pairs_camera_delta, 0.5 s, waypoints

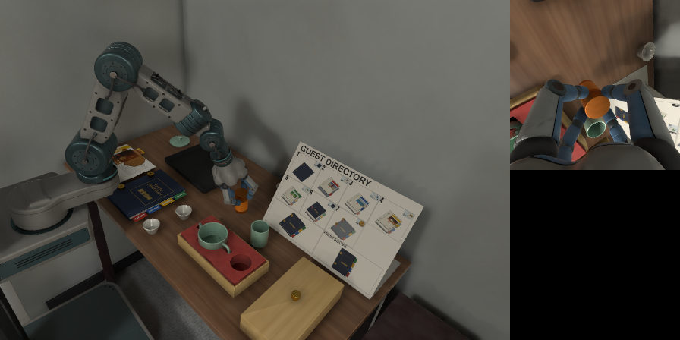R -47 80 1180, 28 68 68, 90 7 -44, 38, tips 0 -28 156, 29 0 156, 0 30 157, -29 0 156. Base. Camera 1651, 7 -81 -59

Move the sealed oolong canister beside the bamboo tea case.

position x=-7 y=+16 z=-1 rotation rx=-0.1 ry=+1.1 rz=+0.9 grip=-15 thumb thumb_x=+0 thumb_y=+18 thumb_z=-9 index index_x=-29 index_y=+2 index_z=-15 middle middle_x=-1 middle_y=-33 middle_z=-18 ring ring_x=+30 ring_y=+2 ring_z=-16 | base forward=+0 left=+0 turn_left=+0.0
